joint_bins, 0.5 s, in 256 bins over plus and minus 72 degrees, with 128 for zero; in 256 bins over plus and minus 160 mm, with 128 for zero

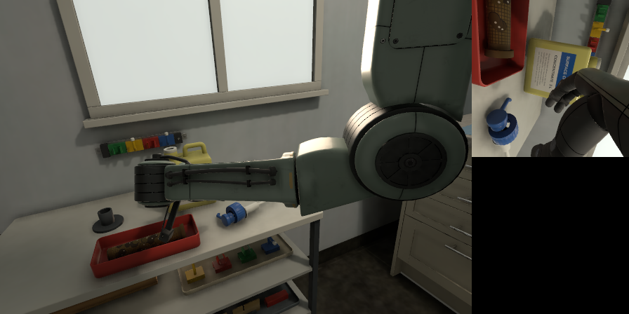R joints -30 -6 91 -67 -80 21, 481 -29 120, -3 -86 -51, 100 -4 0, 69, tips 19 12 149, 31 100 150, 8 101 150, -13 48 80. Torso joints 814. Camera 2 300 414, 71 -62 -33, -68 -73 -8

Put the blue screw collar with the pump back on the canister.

129 127 123 126 130 133 156 128 128 128 128 128 128 128 128 128 128 128 128 128
